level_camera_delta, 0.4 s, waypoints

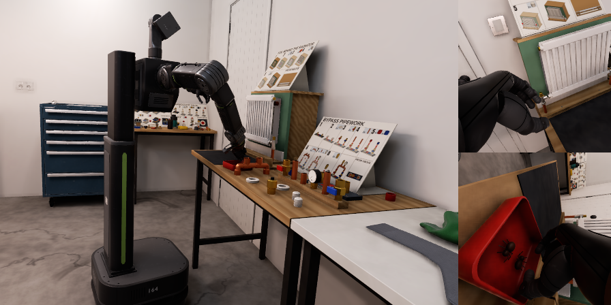R 85 268 1401, 54 81 20, -35 0 94, 18, tips 14 17 90, 14 59 92, 5 37 59, -8 34 52, -18 34 47. L -154 -5 1917, 36 84 -40, -92 24 -32, 24, tips 13 -21 105, 18 -57 105, 3 -57 105, -11 -57 102, -23 -59 91. Base. Camera 1078, 1 16 99, 100 -7 0

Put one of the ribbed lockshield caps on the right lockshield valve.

R500447496500500500501t500500500i500502500m500500504r500500503l500500502 L500500500500500500501t500500500i499500500r500500500l500500500 B500500500
